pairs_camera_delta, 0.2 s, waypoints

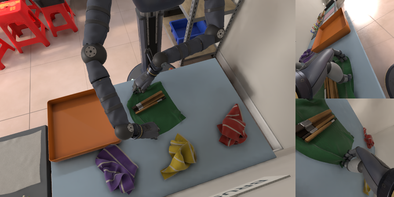R 11 180 840, 9 59 80, 87 -44 22, 0, tips 17 54 122, 23 70 124, 6 63 125, -10 43 56, -22 42 51. L -31 -58 964, 4 45 89, 87 -45 19, 52, tips 15 -13 125, 24 -80 125, 6 -80 125, -10 -40 66, -22 -39 60. Base. Camera 847, -3 -45 -89

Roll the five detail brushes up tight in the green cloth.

R: position x=-3 y=+3 z=+2 rotation rx=-0.1 ry=-0.2 rz=+0.1 grip=+34 thumb thumb_x=-2 thumb_y=-33 thumb_z=+4 index index_x=+1 index_y=+10 index_z=+1 middle middle_x=+0 middle_y=+15 middle_z=+0 ring ring_x=+0 ring_y=-2 ring_z=+6 little little_x=+1 little_y=-2 little_z=+5 | L: position x=+2 y=+2 z=+5 rotation rx=+0.5 ry=+0.6 rz=-0.3 grip=-8 thumb thumb_x=+0 thumb_y=-4 thumb_z=+0 index index_x=+0 index_y=+5 index_z=+0 middle middle_x=+0 middle_y=+5 middle_z=+0 ring ring_x=+0 ring_y=+0 ring_z=+0 little little_x=+0 little_y=+0 little_z=+0 | base forward=+0 left=+0 turn_left=+0.0
